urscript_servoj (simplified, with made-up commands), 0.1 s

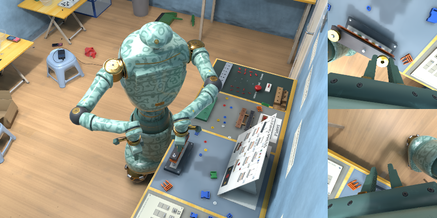R joints 83 54 -72 108 120 -118 2, 492 -267 118, 0 -1 -100, -100 -1 0, 27. L joints 104 -4 -91 60 128 -110 160, 558 -51 165, -1 0 -100, 88 -48 -1, 25. Torso joints 244. Base. Camera 1426 -498 1479, -63 26 -73, 38 93 1
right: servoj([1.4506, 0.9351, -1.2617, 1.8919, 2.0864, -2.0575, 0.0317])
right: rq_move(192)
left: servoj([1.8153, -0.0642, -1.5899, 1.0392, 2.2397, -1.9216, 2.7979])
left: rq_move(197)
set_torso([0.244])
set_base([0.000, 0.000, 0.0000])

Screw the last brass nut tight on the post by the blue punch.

left: servoj([1.8008, -0.1543, -1.5841, 0.8831, 2.2144, -1.9071, 2.7597])
left: rq_move(255)
set_base([0.000, 0.000, -0.0001])
